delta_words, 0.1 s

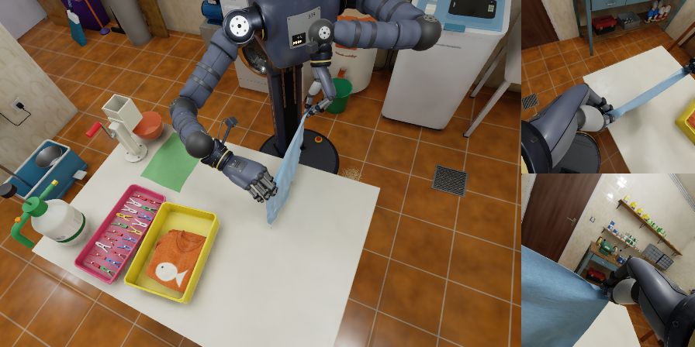R -58 710 396, 48 85 -22, 69 -52 -50, 0, tips 14 45 124, 22 50 126, 5 52 126, -12 46 122, -28 49 110. L 60 709 659, -60 75 -28, -73 -37 57, 0, tips 15 -43 124, 22 -52 126, 3 -44 124, -13 -47 122, -28 -49 109. Base. Camera 1879, -10 84 53, 99 12 0

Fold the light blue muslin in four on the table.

R right 17 down 15 near 7 tipleft 1t505532482i496479490m500489494l500500500 L right 18 down 16 near 7 tipaway 0t505466481i496523489m502507496r500500500l500500500 B500500500
